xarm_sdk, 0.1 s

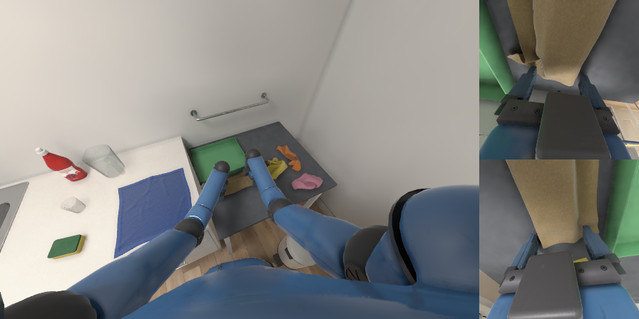R 589 -167 794, 0 0 -100, 97 24 0, 90. L 530 42 796, -5 22 -97, -97 -24 0, 85. Base. Head -10 52. Camera 104 -13 1636, 60 -11 -79, -17 -98 0
right.set_servo_cartesian([589.2, -166.6, 794.2, 180.0, -0.1, 103.7])
right.set_gripper_position(814)
left.set_servo_cartesian([530.4, 42.3, 795.8, -179.9, 13.0, -75.8])
left.set_gripper_position(773)
base.move(0.0, 0.0, 0.0)
head.move(-10.1, 52.1)

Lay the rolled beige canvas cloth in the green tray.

right.set_servo_cartesian([589.3, -166.5, 794.0, 180.0, -0.1, 103.7])
right.set_gripper_position(778)
left.set_servo_cartesian([530.6, 42.2, 795.5, -180.0, 13.0, -76.3])
left.set_gripper_position(737)
base.move(-0.2, -0.1, 0.0)
